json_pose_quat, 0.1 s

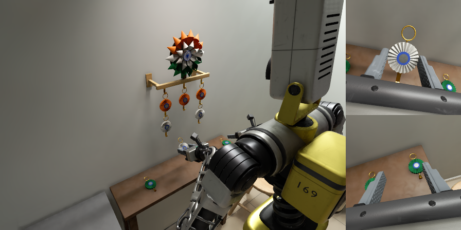R 413 -262 139, 82 -9 -57, -11 -99 0, 68. L 441 68 175, 90 0 -43, 0 -100 0, 54. Camera -160 530 801, 72 -47 -50, -55 -83 -1
{"right": {"position": [0.413, -0.262, 0.139], "rotation": [0.025, 0.885, -0.047, 0.462], "gripper": 0.068}, "left": {"position": [0.441, 0.068, 0.175], "rotation": [0.002, -0.846, 0.001, -0.534], "gripper": 0.054}}

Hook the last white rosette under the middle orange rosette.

{"left": {"position": [0.440, 0.060, 0.207], "rotation": [0.004, -0.797, 0.004, -0.604], "gripper": 0.050}}
